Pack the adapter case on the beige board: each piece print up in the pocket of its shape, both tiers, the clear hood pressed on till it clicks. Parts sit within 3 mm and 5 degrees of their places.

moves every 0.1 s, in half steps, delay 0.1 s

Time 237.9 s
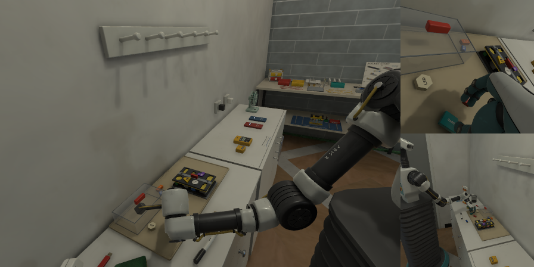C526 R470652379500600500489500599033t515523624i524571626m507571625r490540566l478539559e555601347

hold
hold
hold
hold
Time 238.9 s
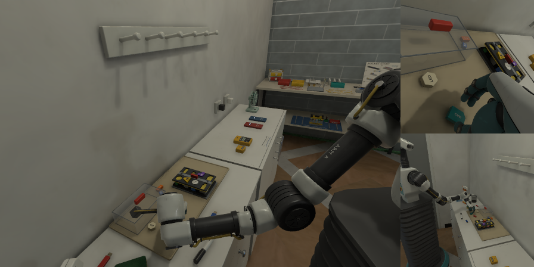C526 R469652377500600500492500600033t515523624i524571626m507571625r490540566l478539559e552598345

hold
R501512497
R504526498
R504528498
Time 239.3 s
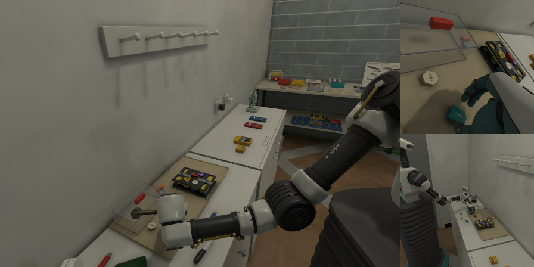C526 R470655377500600500492500600033t515523624i524571626m507571625r490540566l478539559e552598345

R502522499
R502510499
hold
hold
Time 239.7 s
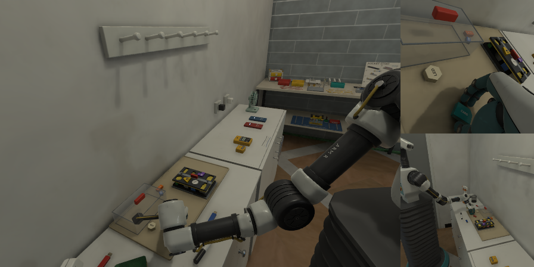C526 R470659377500600500492500600033t515523624i524571626m507571625r490540566l478539559e552598345

hold
Rt500504500i500494500m500495500
hold
R501496497t500504500i500494500m500495500
Rt499504500i500494500m500495500
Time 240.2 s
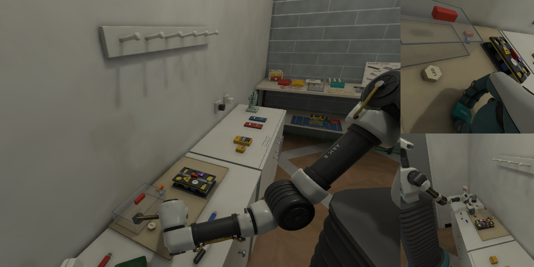C526 R470659377500600500492500600025t516526624i524566626m507566625r490540566l478539559e552598345

Rt499504500i500494500m500495500
Rt500499500i500499500m500498500
Rt501505499i499497499m499498499r500500499
Rt501512497i499495498m499496498r500500497l501500497
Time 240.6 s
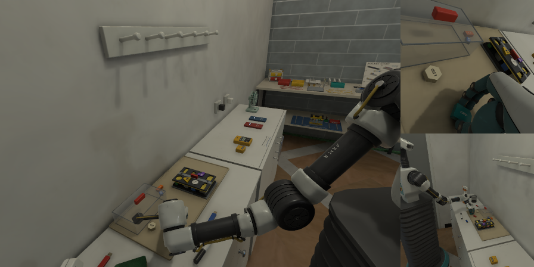C526 R470659377500600500492500600022t515526625i524563626m507563626r490540566l478539559e552598345

Rt502516496i499493498m499495498
Rm500495498r500500497
R508486510500496500500t501515496i498492498m500493498r500500497l501500498
R518470529500486500500m500493497r500500497l501500498
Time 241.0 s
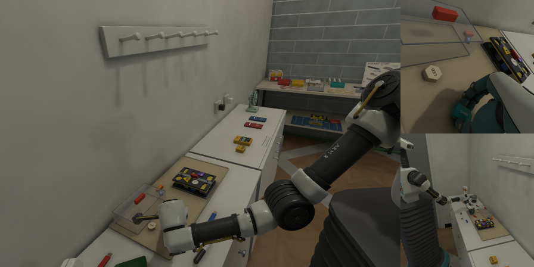C526 R470659377500600500491500600019t515528624i524562626m506563625r490540563l479539557e552598345

R533462554500476500500r500500497l500500498
R544466571501468502500r500500497l500500498
R548472582501462502500
R551474587500460500500r499501498l500501498
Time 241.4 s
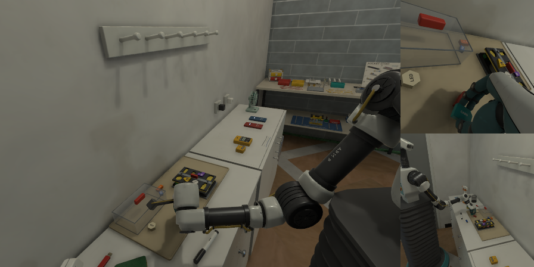C526 R477653389499600500473500596019t515528624i523562626m506562625r491540559l479539554e562605352

R550474586502460499500
R549476584503462501500
R549476584501462502500r500501499l500501499
R549474584500462500500
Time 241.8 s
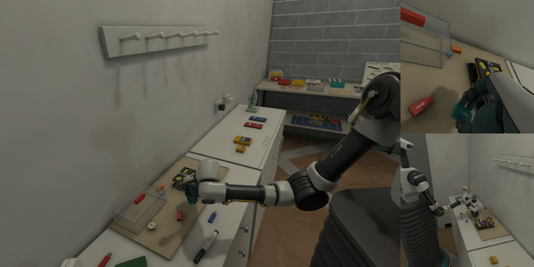C526 R487648407499600501447499585019t515528624i523562626m506562625r490540557l478540552e578611370

R549472584502460499500
R549474584502460499500r500502499l500501499
R549476584501462502500
R547476583501462502500
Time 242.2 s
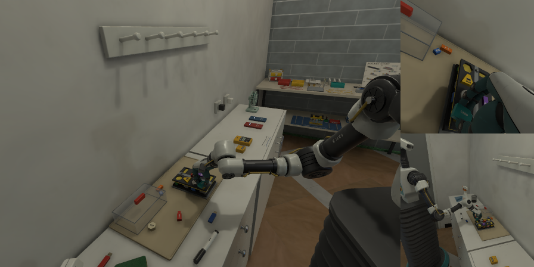C526 R497643426499600502425498566019t515528624i523562626m506562625r490542556l478542551e595603397

R542488571500466500500
R530514553500474500500
R521526535500484500500
R509516516
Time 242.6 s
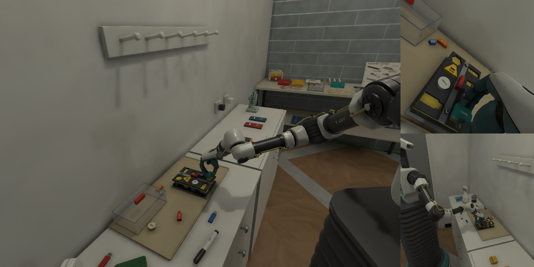C526 R505644439498600501412498548019t515528624i523562626m506562625r490543556l478542551e607583419

hold
hold
hold
hold
hold
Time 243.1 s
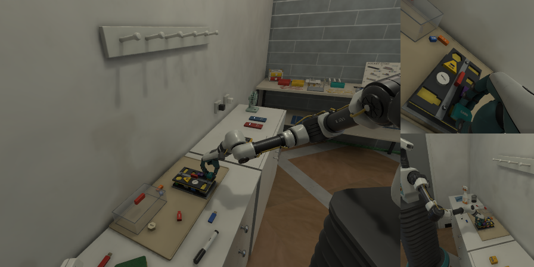C526 R506645440498600501411498546019t515528624i523562626m506562625r490543556l478542551e608582420

R499498498
hold
R499498498
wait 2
R497500497498500501500
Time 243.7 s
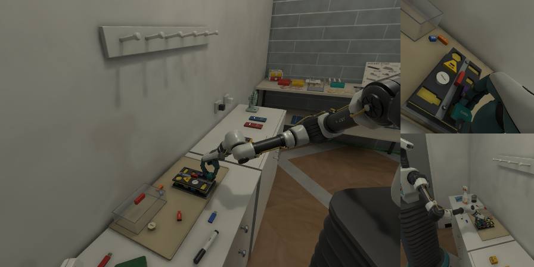C526 R506646441498600501412498547019t515528624i523562626m506562625r490543556l478542551e608582420

R497504497497502503500
R497510497
R498512496
hold
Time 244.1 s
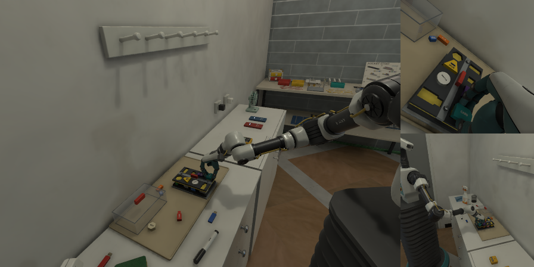C526 R505648440497600500412497547019t515528624i523562626m506562625r490543556l478542551e608584419

hold
hold
Rt500511497i500494498m500496499
Rt500504499i500498499m500499499
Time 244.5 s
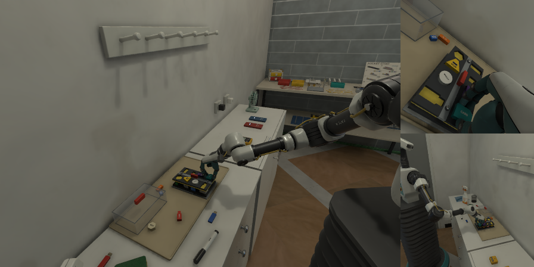C526 R505648440497600500412497547019t515528624i523562626m506562625r490543556l478542551e607585418

Rt500499500i500501500m500501500
Rt500497500i499503500m500503500
Rt500496500i499504500m500504500
Rm500503500
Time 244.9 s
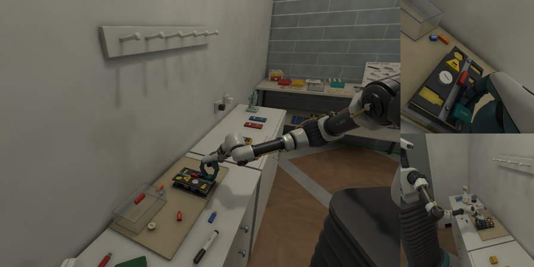C526 R505648440497600500412497547024t515526624i523565626m507565625r490543556l478542551e607585418

Rt500499500
Rt500501500
R499494498
R500472500i501501500
R500452500i501503500r500499502l500499501
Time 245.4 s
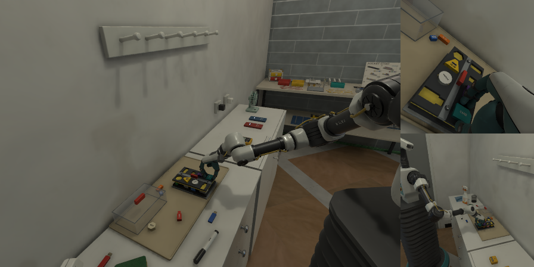C526 R505648440497600500412497547028t515525624i523567626m507568625r490543556l478542551e607585418

R499460498i500502500r500497503l501497503
Ri500501500m500501500r500498506l500499504
Rr500499504l500499503
Rr500500503l500501504
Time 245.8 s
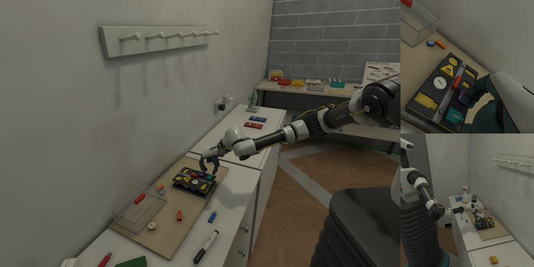C526 R505642440497600500412497547029t515525624i523569626m507568625r490540560l478540554e608578423

Ri500499500r500500502l501499504
Rr500500502l501499504 B500498501
Rr500500502 B499494505
Rr500500502 B497487511
